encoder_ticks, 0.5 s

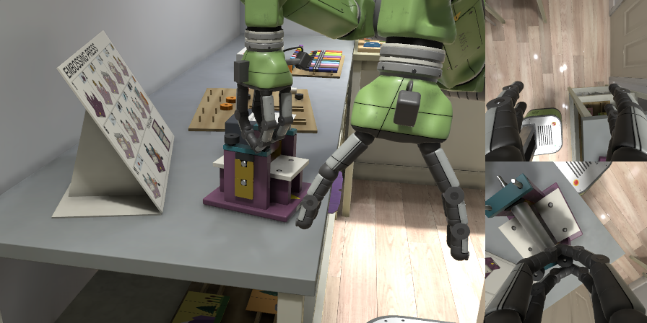R joints -55 56 9 46 124 143 41, 425 303 937, 0 0 -100, -75 67 0, 0, tips 19 -9 147, 18 -2 143, -18 9 148, -18 2 143. L joints 69 -17 90 50 126 140 -127, 245 629 969, 9 23 -97, 99 -7 7, 126, tips 18 74 147, 18 -74 147, -18 -74 147, -18 74 147. Torso joints 665. Base. Camera 276 1134 1229, 20 -91 -36, -98 -21 0
1419,2682,2149,2569,3461,3673,2515,0,19,-9,147,18,-2,143,-18,9,148,-18,2,143,2833,1854,3075,2620,3478,3643,606,126,18,74,147,18,-74,147,-18,-74,147,-18,74,147,665,0,0,2048

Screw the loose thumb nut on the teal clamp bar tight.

1420,2714,2071,2627,3441,3697,3178,0,19,25,124,18,-36,114,-18,-36,111,-18,36,114,2832,1855,3074,2619,3478,3643,606,126,18,74,147,18,-74,147,-18,-74,147,-18,74,147,665,0,0,2048
